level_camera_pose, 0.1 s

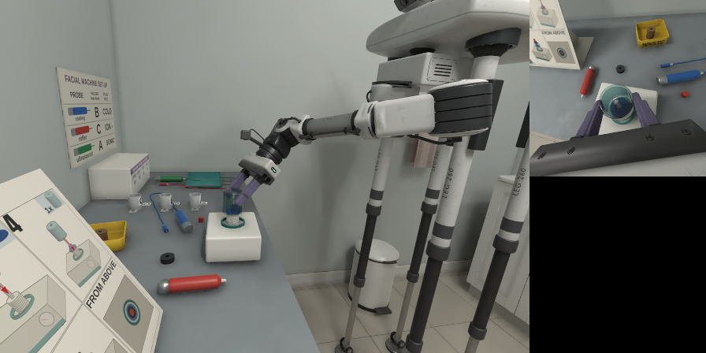R -63 224 616, -59 71 -38, -54 0 84, 51. Base. Camera 367, 1 26 96, 100 -5 0
R484556404441571462446500584051 B500500500

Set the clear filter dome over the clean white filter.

R484557404441571462446500584041
